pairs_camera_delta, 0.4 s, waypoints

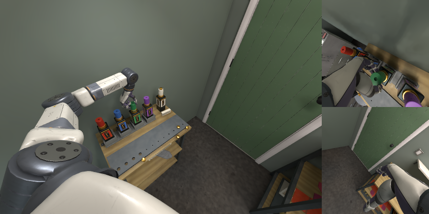R 586 270 256, 0 72 69, 53 -59 61, 96, tips 15 -12 123, 21 106 124, 4 106 125, -13 107 122, -28 104 102. L -196 -17 780, 37 61 71, 90 -42 -11, 36, tips 15 -20 124, 24 -72 125, 6 -71 125, -10 -40 64, -21 -40 57. Base. Head 32 44. Camera 764, 0 -72 -69

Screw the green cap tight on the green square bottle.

L: position x=-1 y=-2 z=+2 rotation rx=-0.1 ry=+34.7 rz=+33.7 grip=-15 thumb thumb_x=+2 thumb_y=-24 thumb_z=-6 index index_x=-2 index_y=+13 index_z=-3 middle middle_x=+0 middle_y=+12 middle_z=-4 ring ring_x=+0 ring_y=+0 ring_z=-5 little little_x=+0 little_y=-1 little_z=-3 | base forward=+0 left=+0 turn_left=+0.0
